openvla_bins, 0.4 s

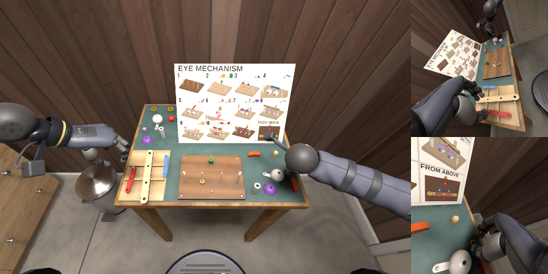R 302 109 648, 0 61 79, 77 -51 39, 23, tips 15 28 125, 23 66 125, 7 66 125, -10 41 66, -22 39 60. L -251 63 507, 0 61 79, -86 40 -31, 25, tips 15 -27 124, 23 -67 125, 7 -67 126, -10 -40 66, -21 -39 60. Base. Head 0 52. Camera 1472, 0 -61 -79

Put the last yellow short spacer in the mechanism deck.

128 137 138 128 128 128 61 128 128 128 128 128 128 128 128 128 128 128 128 128 128 128 128 128 128 128 128 128 68 128 128 128 128 128 128 128 128 128 128 128 128 128 128 128 128 128 128 128 128
